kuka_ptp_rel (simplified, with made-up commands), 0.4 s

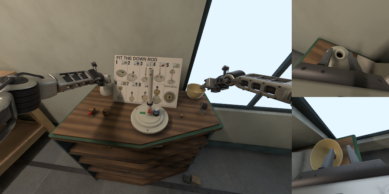R joints 88 43 -105 57 -92 31 -157, 705 -352 105, 71 8 -70, -2 -99 -13, 40. L joints 86 29 -110 44 -119 26 -127, 760 330 105, 81 11 -57, 14 -99 0, 48. Torso joints 359. Base. Head 3 38. Camera 126 5 465, 79 4 -62, 5 -100 0

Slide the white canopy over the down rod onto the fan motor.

R: PTP_REL {A1 -1.02, A2 -1.19, A3 0.59, A4 -2.25, A5 1.26, A6 -0.32, A7 -1.80}
L: PTP_REL {A1 -1.27, A2 -2.14, A3 0.58, A4 -4.70, A5 4.01, A6 -1.26, A7 -4.64}
